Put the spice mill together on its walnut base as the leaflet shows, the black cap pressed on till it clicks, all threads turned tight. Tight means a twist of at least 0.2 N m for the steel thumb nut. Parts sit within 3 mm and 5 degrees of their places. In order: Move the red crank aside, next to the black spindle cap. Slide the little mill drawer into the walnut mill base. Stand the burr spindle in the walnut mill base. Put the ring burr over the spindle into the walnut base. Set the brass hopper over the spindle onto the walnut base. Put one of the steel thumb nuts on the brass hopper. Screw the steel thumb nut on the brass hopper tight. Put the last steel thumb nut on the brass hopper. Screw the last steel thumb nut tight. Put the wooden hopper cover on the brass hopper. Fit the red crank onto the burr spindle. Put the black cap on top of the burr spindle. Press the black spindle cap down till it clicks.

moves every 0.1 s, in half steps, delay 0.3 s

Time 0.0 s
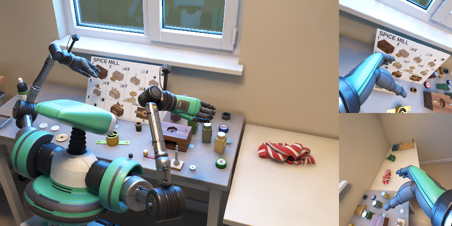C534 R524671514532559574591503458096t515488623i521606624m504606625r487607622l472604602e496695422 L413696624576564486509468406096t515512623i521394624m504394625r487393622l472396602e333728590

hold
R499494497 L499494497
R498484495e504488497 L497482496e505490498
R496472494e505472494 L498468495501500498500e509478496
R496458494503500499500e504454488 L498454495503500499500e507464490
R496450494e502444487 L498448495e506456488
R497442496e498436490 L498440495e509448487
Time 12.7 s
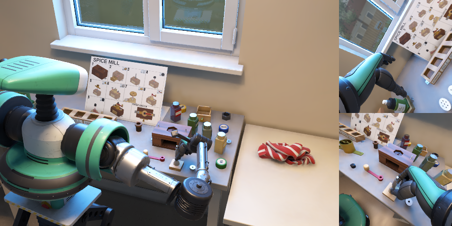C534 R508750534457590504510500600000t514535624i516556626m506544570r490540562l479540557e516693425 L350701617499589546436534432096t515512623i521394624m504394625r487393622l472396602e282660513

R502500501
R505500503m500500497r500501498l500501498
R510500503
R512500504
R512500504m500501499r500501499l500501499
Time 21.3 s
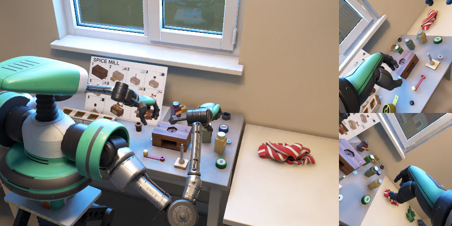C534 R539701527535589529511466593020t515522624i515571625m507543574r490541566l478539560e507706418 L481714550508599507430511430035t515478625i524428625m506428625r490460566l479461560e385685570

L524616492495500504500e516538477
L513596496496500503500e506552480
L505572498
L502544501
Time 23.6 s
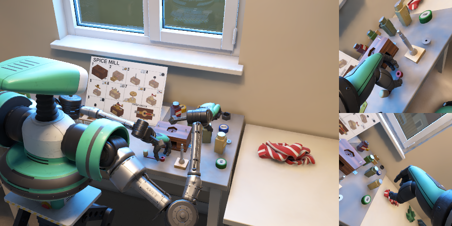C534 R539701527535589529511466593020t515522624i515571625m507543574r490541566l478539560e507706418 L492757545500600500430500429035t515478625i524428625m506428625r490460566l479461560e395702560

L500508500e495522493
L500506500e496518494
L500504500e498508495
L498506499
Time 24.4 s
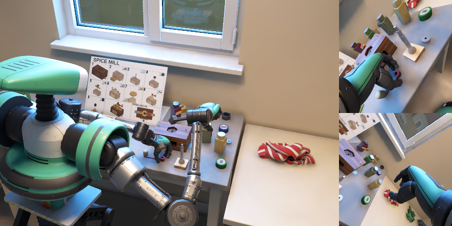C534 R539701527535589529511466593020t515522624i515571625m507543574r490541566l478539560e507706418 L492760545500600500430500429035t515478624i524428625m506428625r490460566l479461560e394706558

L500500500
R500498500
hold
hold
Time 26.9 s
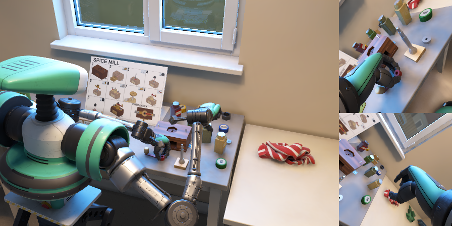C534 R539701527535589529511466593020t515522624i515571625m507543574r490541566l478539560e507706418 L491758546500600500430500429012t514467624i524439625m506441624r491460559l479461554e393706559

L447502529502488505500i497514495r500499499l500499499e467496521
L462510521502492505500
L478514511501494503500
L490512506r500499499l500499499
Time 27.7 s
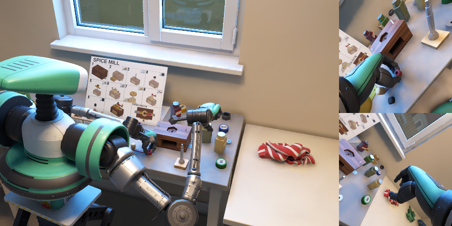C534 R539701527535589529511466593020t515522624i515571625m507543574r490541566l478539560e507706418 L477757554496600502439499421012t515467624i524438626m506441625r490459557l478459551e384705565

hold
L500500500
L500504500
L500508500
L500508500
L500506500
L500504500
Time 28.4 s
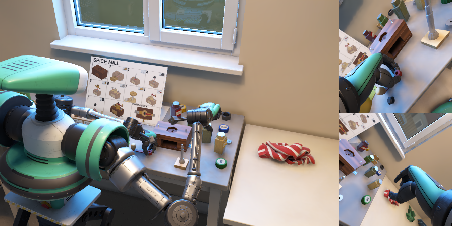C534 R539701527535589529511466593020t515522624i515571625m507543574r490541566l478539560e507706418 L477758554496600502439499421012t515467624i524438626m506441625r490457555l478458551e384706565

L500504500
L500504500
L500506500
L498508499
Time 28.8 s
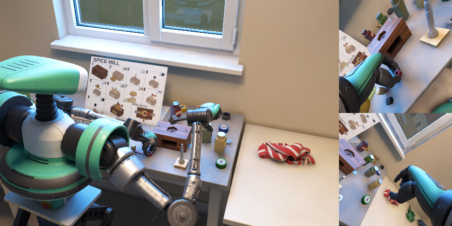C534 R539701527535589529511466593020t515522624i515571625m507543574r490541566l478539560e507706418 L477760554496600502439499421012t515467624i524438626m506441625r490457555l478458551e384706564

L500498500
hold
hold
hold
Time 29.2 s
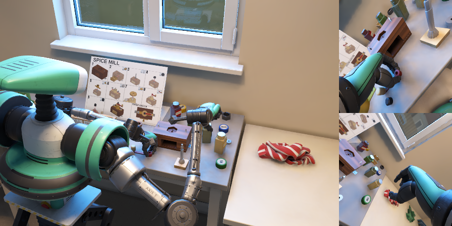C534 R539701527535589529511466593020t515522624i515571625m507543574r490541566l478539560e507706418 L477760554496600502439499421012t515467624i523439625m506441624r490457555l478458551e384707564

hold
hold
Lt502489497i499507498m500504499
Lt499500500i500501500m500501500
Lt500501500i500499500m500499500
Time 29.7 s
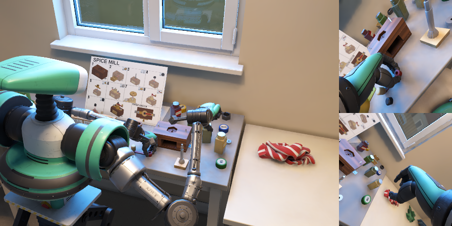C534 R539701527535589529511466593020t515522624i515571625m507543574r490541566l478539560e507706418 L477760554496600502439499421012t515467624i523439625m506441624r490457555l478458551e384707564

L500498500t500501500i500498500m500498500
L500488500t500501500i500498500m500497500
L500476500t500502500i500497500m500497500
L500464500t500508500i500492500m500491500r500502504l500501503
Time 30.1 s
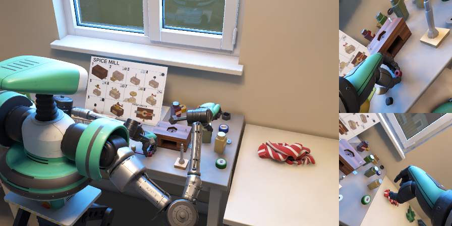C534 R539701527535589529511466593020t515522624i515571625m507543574r490541566l478539560e507706418 L477760554496600502439499421016t515470624i524437626m506440625r490457555l478458551e384707564

L498462499t500508500i500492500m500490500
L498474499r500502507l501502506
Lr500500504l500501504
L500498500r500500504l500500503
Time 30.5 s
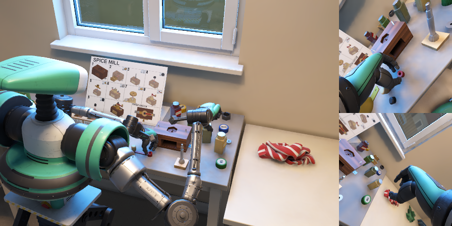C534 R539701527535589529511466593020t515522624i515571625m507543574r490541566l478539560e507706418 L477755554496600502439499421027t515474624i524431626m506434625r490458557l478459552e384705565

Ll500500502
Lr500500502
Re498512508 Lr500500502
Re495534522 Ll501500501
Re494550538 Lr500501501
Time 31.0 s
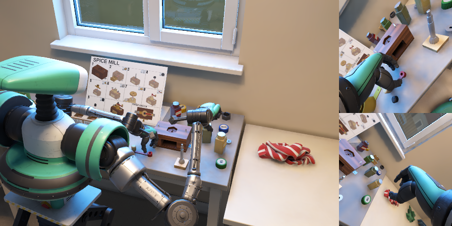C534 R539701527535589529511466593020t515522624i515571625m507543574r490541566l478539560e507706418 L477753554496600502439499421035t515478624i524428626m506428625r490459564l478460557e384704565

Re492558546
R499500502e489560553 Ll500501501
R497500501e486558558
R497500501e483556563
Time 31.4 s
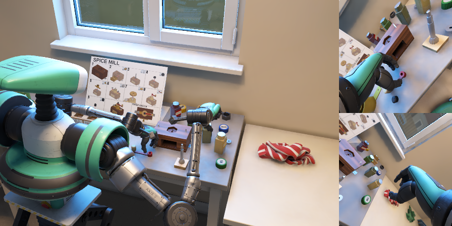C534 R540701527535589529511466593020t515522624i515571625m507543574r490541566l478539560e506712422 L477753554496600502439499421035t515478624i524428626m507428625r490459565l479460559e384704565

Re480554569
R499500502e479550575
Re479544572
R497500501499498502500
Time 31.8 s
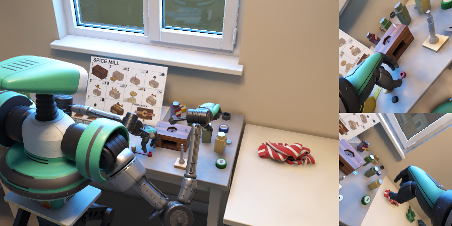C534 R539701527535589529511466593020t515522624i515571625m507543574r490541566l478539560e503724433 L477753554496600502439499421035t515478624i524428626m506428625r490460566l479461560e384704565

hold
R501498498500500500500e497500505
hold
hold
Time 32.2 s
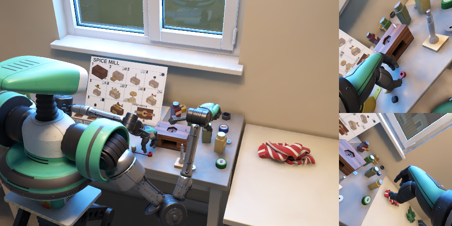C534 R539701528535589529511465593020t515522624i515571625m507543574r490541566l478539560e499732446 L477753554496600502439499421035t515478624i524428626m506428625r490460566l479461560e384704565

L497472501
L496440503
L490402506502500496500e497458519
L480384508505500496500e490450524
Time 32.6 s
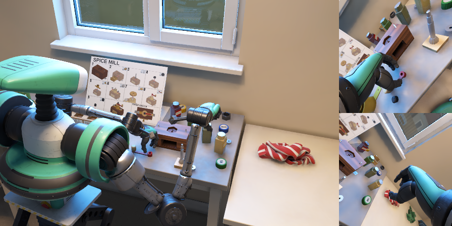C534 R540701527535589529511465593020t515522624i515571625m507543574r490541566l478539560e499732447 L477752554496600502439499421035t515478624i524428626m506428625r490460566l479461560e384704565

L469370513506500492500e480446526
L460370517509500491500e471450526
L451372522511500488500e458442530
L442378526512502486500e443428532
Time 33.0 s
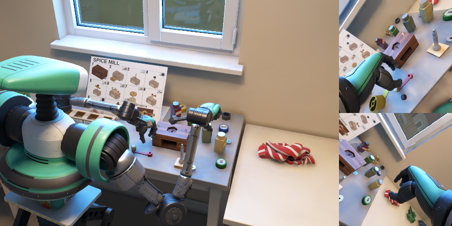C534 R540701527535589529511465593020t515522624i515571625m507543574r490541566l478539560e499732447 L475736555498600503439501421035t515478624i524428626m506428625r490460566l479461560e383697569

L433382531514502485500e431432530
L426386534514502485500e423448523
L418394537514500485500e415464517
L414400541514500485500
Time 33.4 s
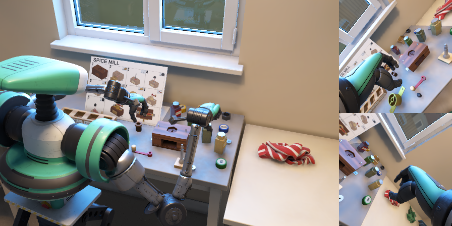C534 R540701527535589529511465593020t515522624i515571625m507543574r490541566l478539560e499732447 L466710559507599510439512421035t515478624i524428626m506428625r490460566l479461560e375685574

L408406543516500486500
L403414545515502488500
L399418547515502488500
L397424551514500489500e377490477
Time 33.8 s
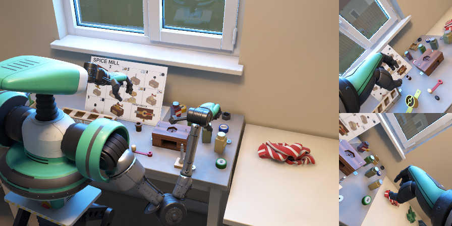C534 R540701527535589529511465593020t515522624i515571625m507543574r490541566l478539560e499732447 L451688567518596521441527424035t515478624i524428626m506428625r490460566l479461560e357677578

L392432552515500492500
L389438553513500496500
R498500499 L387448554513500497500e385512443
L385454558512500499500e388508429
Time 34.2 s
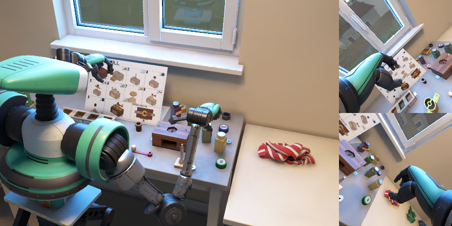C534 R540701527535589529511465593020t515522624i515571625m507543574r490541566l478539560e499732447 L431671577526591531443541428035t515478624i524428626m506428625r490460566l479461560e334675576

L384466560510498503500e385502414
L380474562508498506500e389486396
L379488561506498510500
L379500561504498513500
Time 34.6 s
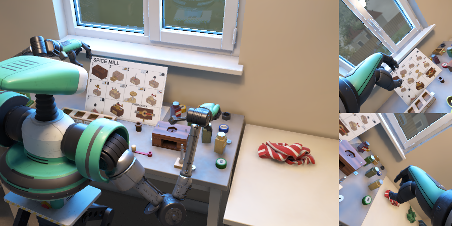C534 R539701527535589529511465593020t515522624i515571625m507543574r490541566l478539560e499733447 L408660588529587540444549433035t515478624i524428626m506428625r490460566l479461560e310676565

L381518560505496516500
L384536560503496520500e455468391
L393558555501494521500
L405578550501494521500
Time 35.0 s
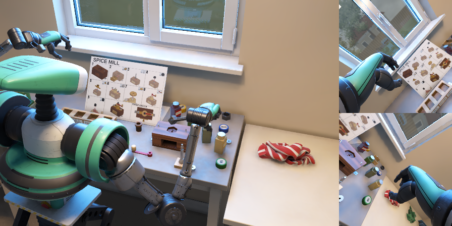C534 R539701527535589529511465593020t515522624i515571625m507543574r490541566l478539560e499732447 L383656600522587544442548435035t515478624i524428626m506428625r490460566l479461560e289672542

L420600542499496520500
L436612532498496517500
L458618521499498511500
L473616513500498509500
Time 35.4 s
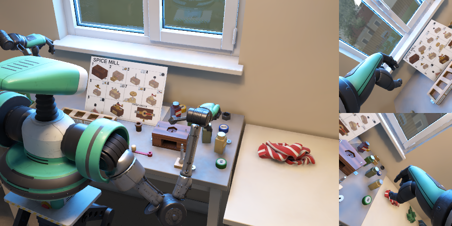C534 R539701527535589529511465593020t515522624i515571625m507543574r490541566l478539560e499732447 L361667611509588546438541433035t515478624i524428626m506428625r490460566l479461560e282666522

L486596506e499498488
L495572502
L497542501
L500522500
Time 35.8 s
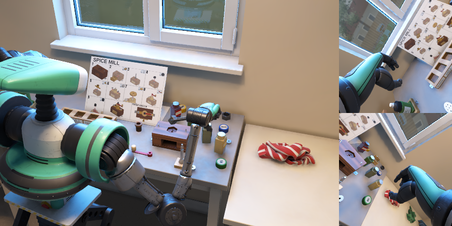C534 R539701527535589529511465593020t515522624i515571625m507543574r490541566l478539560e499732447 L350690616500589546435535432035t515478624i524428626m506428625r490460566l479461560e281663513

hold
hold
hold
B501499500
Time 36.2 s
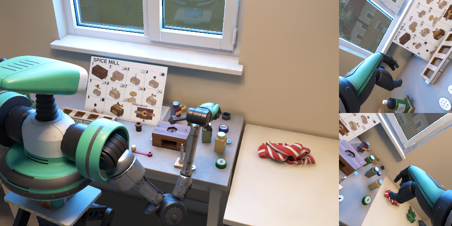C534 R539701527535589529511465593020t515522624i515571625m507543574r490541566l478539560e499732447 L349700617499589546435534432035t515478624i524428626m506428625r490460566l479461560e281663513

B505494504
B514483510
B525471517
B534461521
B540455524
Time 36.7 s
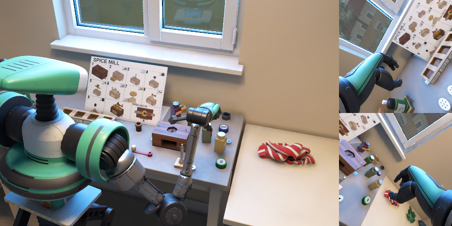C534 R540700528535589529511465593020t515522624i515571625m507543574r490541566l478539560e500732447 L350701616499589546435534432035t515478624i524428626m506428625r490460566l479461560e282663513

B541453526
B539456525
B532463522
B524473516
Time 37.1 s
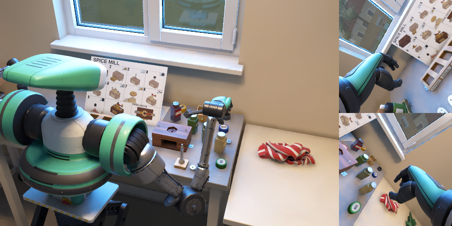C534 R555701541534589531506465594020t515522624i515571625m507543574r490541566l478539560e519733458 L360701619496589545439534428035t515478624i524428626m506428625r490460566l479461560e298663512

B514484509
hold
hold
hold
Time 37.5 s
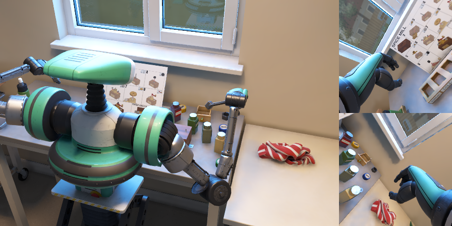C534 R570701555531589532500466594020t515522624i515571625m507543574r490541566l478539560e540732472 L371701622493589545443534425035t515478624i524428626m506428625r490460566l479461560e315663511

hold
hold
hold
hold
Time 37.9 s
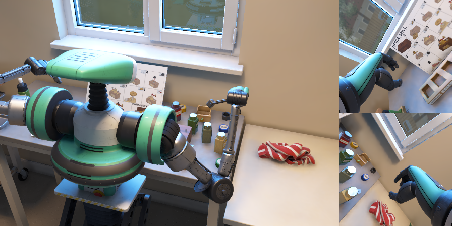C534 R571700557532589533499465594020t515522624i515571625m507543574r490541566l478539560e542732473 L372701622493589545444534424035t515478624i524428626m506428625r490460566l479461560e317663511

hold
hold
Rt500499501i500501501
Rt500492502i501510502m499501511
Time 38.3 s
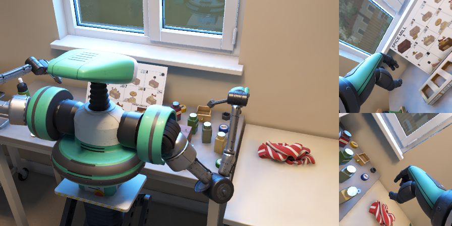C534 R572701558531589533499466594020t515522624i515571625m507543574r490541566l478539560e542732473 L373701623493589545444534424035t515478624i524428626m506428625r490460566l479461560e317663512

Rt500480501i502518501m498513533
Rt500471499i505526499m498538546
Rt500474497i506524497m498557537
Rt500484497i506514498m502549517
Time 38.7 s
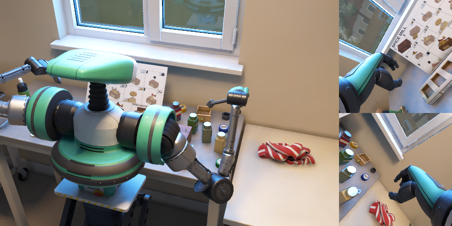C534 R572701558531589533499465594024t515520625i515574626m506543577r490541566l478539560e542732473 L372701623493589545444534424035t515478624i524428626m506428625r490460566l479461560e317663511

Ri504507498
Rm502511499
Ri501502500
Rm500502500
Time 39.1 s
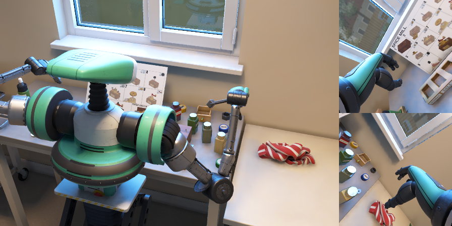C534 R572701558531589533499465594094t515490624i522603625m504596626r490541566l478539560e542732473 L372701623493589545444534424035t515478624i524428626m506428625r490460566l479461560e317663511

R496496507498496499500t500508501i500491501m500494500
R492488520497488496500i500491501m500494500
R483494545496476491500m500495500
R471512573493462487500t500504501
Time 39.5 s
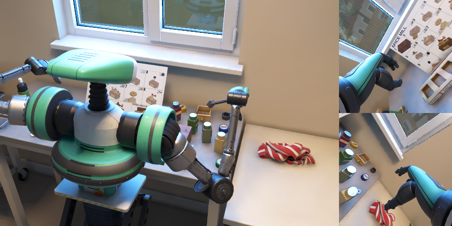C534 R572701558531589533499465594096t515488623i524606624m506606625r490541566l478539560e542732473 L372701623493589545444534424035t515478624i524428626m506428625r490460566l479461560e317663511

R462534595492448485500t500501500m500497500
R459550607492440485500m500497500
R456560612493438483500t500499500e512482556
R456566612493438483500e506486568
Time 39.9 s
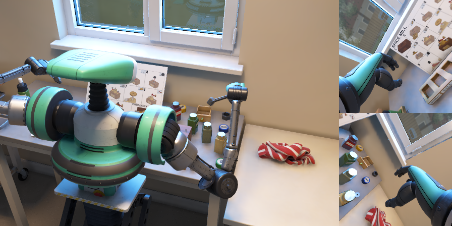C534 R568701566531589535483469594088t515496624i524597625m506600625r490541566l478539560e546729476 L372701623493589545444534424035t515478624i524428626m506428625r490460566l479461560e317663511

R454570611493438483500e497486580
R455574610495438484500e491486588
R456576608495440484500e482482596
R457580606494442486500
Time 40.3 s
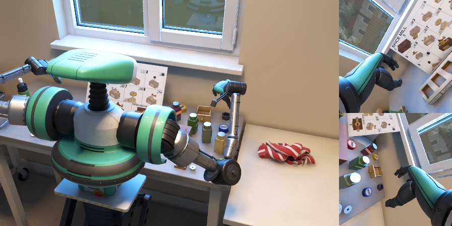C534 R560712588525588540444479580086t515496624i524597625m506598625r490541566l478539560e549724487 L372701623493589545444534424035t515478624i524428626m506428625r490460566l479461560e317663511

R459580602494444486500
R460580594496448487500
R467574577497456487500
R474564554498468490500
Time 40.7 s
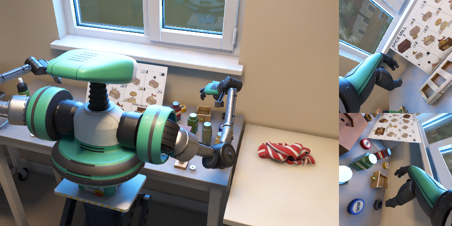C534 R552728609517588544415490552086t515496625i524597625m506598625r490541566l478539560e547720505 L372701623493589545444534424035t515478624i524428626m506428625r490460566l479461560e317663511

R484546532498482495500
R493526514499492497500
R498510504
R500502500
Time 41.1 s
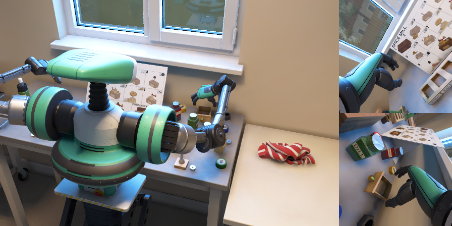C534 R545743625510588546403499524086t515496625i524597625m506598625r490541566l478539560e539713523 L372701623493589545444534424035t515478624i524428626m506428625r490460566l479461560e317663511

hold
hold
R503520495502502501500
R505540491502504501500
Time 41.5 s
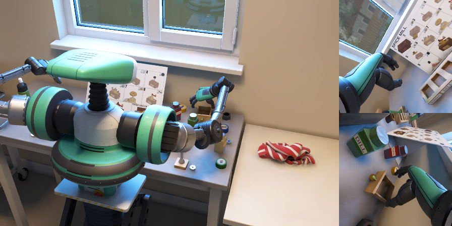C534 R544747626510589545402500521086t515496625i524597625m506598625r490541566l478539560e538711526 L372701623493589545444534424035t515478624i524428626m506428625r490460566l479461560e317663511

R506554492
R504548497
R500534500
R498516499
hold
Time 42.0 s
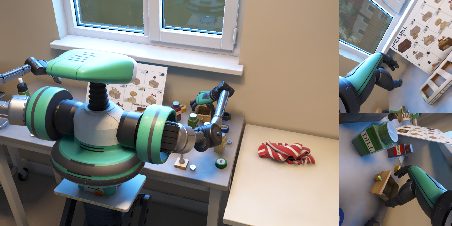C534 R545753625510588546403500523086t515496625i524597625m506598625r490541566l478539560e537714524 L372701623493589545444534424035t515478624i524428626m506428625r490460566l479461560e317663511

hold
hold
hold
hold
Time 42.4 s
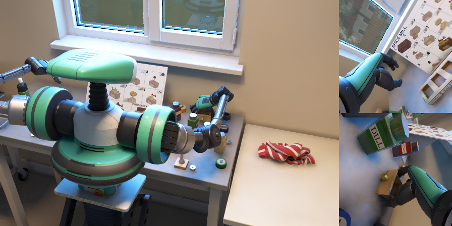C534 R545758625510588546403500523086t515496625i524597625m506598625r490541566l478539560e536715524 L372701623493589545444534424035t515478624i524428626m506428625r490460566l479461560e317663511

R500496500501502498500t500502500i500496500m500497500
R501494498t500504500i500494500m500495500
Rt500504500i500494500m500495500
Rt500504500i500494500m500495500
Rt500504500i500493500m500495500
